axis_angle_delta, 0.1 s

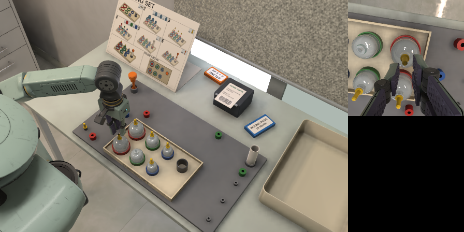R 517 44 129, 0 0 -100, -9 100 0, 19. Base. Camera 59 -514 1044, 52 37 -77, 59 -81 0

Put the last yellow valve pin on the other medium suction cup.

position: -0.2 2.8 1.7; rotation: 0.06 0.06 1.00 0.8; gripper: 2.2
base: 0.0 0.0 0.0
